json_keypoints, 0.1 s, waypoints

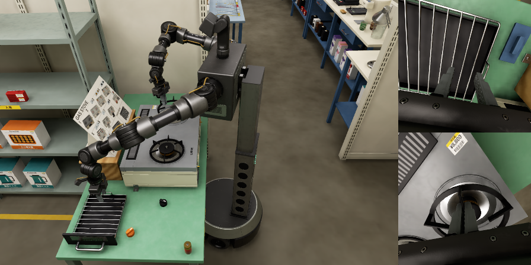R 418 -18 1101, -14 4 -99, -27 -96 0, 3. L 530 611 925, 0 0 -100, 25 -97 0, 40. Base. Camera -246 1326 2120, 24 -72 -65, -96 -29 -4
{"right": {"points": [434.4, -22.2, 1219.5, 421.3, -6.3, 1100.8, 415.0, -28.8, 1100.7]}, "left": {"points": [530.1, 611.2, 1044.9, 538.0, 582.5, 924.9, 522.8, 640.4, 925.0]}, "base": [0.0, 0.0, 0.000]}

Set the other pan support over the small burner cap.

{"right": {"points": [434.9, -21.2, 1221.0, 420.8, -6.8, 1102.2, 415.4, -26.3, 1102.2]}, "left": {"points": [529.5, 611.4, 1044.3, 537.3, 582.8, 924.2, 522.5, 640.9, 924.3]}}
